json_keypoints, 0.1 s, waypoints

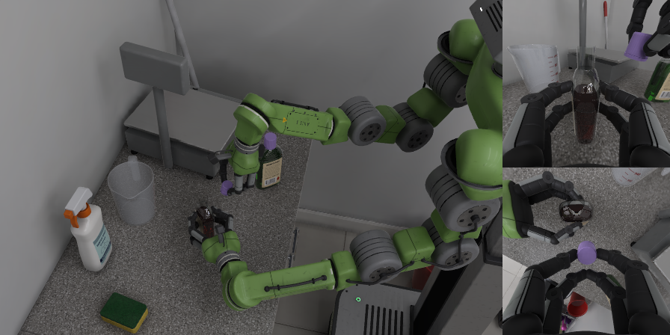R 581 112 168, 19 0 -98, 59 -80 11, 22, tips 18 -18 145, 18 20 145, -18 4 146, -18 -4 146. L 641 175 90, 59 -80 -12, -81 -59 0, 31, tips 18 22 145, 18 -25 146, -18 -25 146, -18 22 145. Camera 368 967 1178, 13 -67 -73, -98 -22 2
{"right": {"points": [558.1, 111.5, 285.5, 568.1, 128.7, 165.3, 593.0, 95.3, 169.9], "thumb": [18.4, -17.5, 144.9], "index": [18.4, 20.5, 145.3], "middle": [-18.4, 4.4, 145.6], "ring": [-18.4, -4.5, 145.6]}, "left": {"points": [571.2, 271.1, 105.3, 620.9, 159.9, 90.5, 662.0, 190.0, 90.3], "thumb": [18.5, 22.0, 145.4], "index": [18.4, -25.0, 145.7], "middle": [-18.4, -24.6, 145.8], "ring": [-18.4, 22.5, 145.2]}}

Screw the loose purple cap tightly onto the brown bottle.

{"right": {"points": [567.3, 87.9, 303.3, 580.3, 98.9, 183.7, 596.3, 76.4, 186.6], "thumb": [18.4, 14.3, 127.0], "index": [18.4, -25.9, 115.3], "middle": [-18.4, -39.1, 107.9], "ring": [-18.4, 39.1, 107.9]}, "left": {"points": [559.7, 232.4, 105.2, 617.2, 126.5, 90.7, 646.0, 148.3, 90.6], "thumb": [18.4, -12.0, 127.1], "index": [18.4, 23.3, 116.6], "middle": [-18.4, 23.6, 116.0], "ring": [-18.4, -23.8, 116.5]}}
